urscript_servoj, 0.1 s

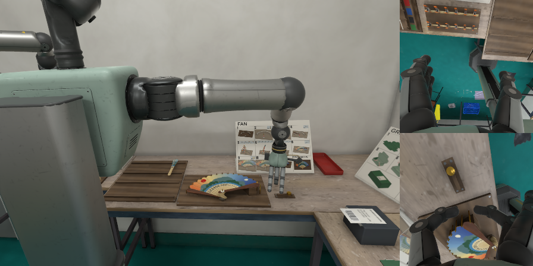R joints 91 82 -118 79 -66 6 -77, 382 -627 77, -5 2 -100, -97 25 6, 25, tips 0 -22 129, 23 102 129, 0 20 131, -23 101 131. L joints 161 55 -143 119 -84 35 -132, 418 358 416, -1 0 -100, 0 -100 0, 126, tips 0 76 145, 23 -74 147, 0 -74 147, -23 -74 147. Torso joints 824. Base. Camera -510 -392 632, 94 11 -33, 10 -99 -5
servoj([1.5804, 1.4255, -2.0612, 1.3773, -1.1479, 0.1121, -1.3443]) # right
rq_move(204) # right
set_thumb([0.000, -0.022, 0.129]) # right
set_index([0.023, 0.102, 0.129]) # right
set_middle([0.000, 0.020, 0.131]) # right
set_ring([-0.023, 0.101, 0.131]) # right
servoj([2.8036, 0.9570, -2.4990, 2.0792, -1.4582, 0.6132, -2.2995]) # left
rq_move(0) # left
set_thumb([0.000, 0.076, 0.145]) # left
set_index([0.023, -0.074, 0.147]) # left
set_middle([0.000, -0.074, 0.147]) # left
set_ring([-0.023, -0.074, 0.147]) # left
set_torso([0.824])
set_base([0.000, 0.000, 0.0000])

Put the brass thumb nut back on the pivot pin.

servoj([1.5320, 1.3297, -2.1060, 1.1249, -1.1004, 0.2243, -1.6755]) # right
set_middle([0.000, 0.021, 0.130]) # right
set_ring([-0.023, 0.103, 0.129]) # right
servoj([2.8018, 0.9575, -2.4996, 2.0800, -1.4568, 0.6113, -2.2986]) # left
set_torso([0.825])
set_base([0.000, 0.000, -0.0001])
